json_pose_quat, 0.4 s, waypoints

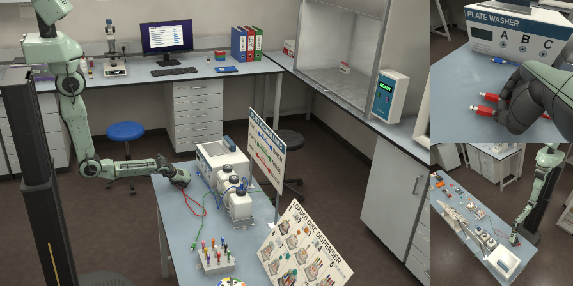R 542 143 -3, -7 45 -89, 100 2 -7, 0, tips 22 46 128, 25 66 129, 8 53 79, -13 49 71. Base. Camera 175 -1668 1208, 27 85 -46, 95 -30 1
{"arm": {"position": [0.542, 0.143, -0.003], "rotation": [0.190, -0.686, -0.689, -0.138], "gripper": 0.000, "thumb": [0.022, 0.046, 0.128], "index": [0.025, 0.066, 0.129], "middle": [0.008, 0.053, 0.079], "ring": [-0.013, 0.049, 0.071]}, "base": [0.000, 0.000, 0.000]}

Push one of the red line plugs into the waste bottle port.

{"arm": {"position": [0.542, 0.143, 0.009], "rotation": [0.190, -0.685, -0.689, -0.138], "thumb": [0.023, 0.052, 0.126], "index": [0.026, 0.061, 0.127], "middle": [0.008, 0.054, 0.076], "ring": [-0.013, 0.051, 0.067]}}
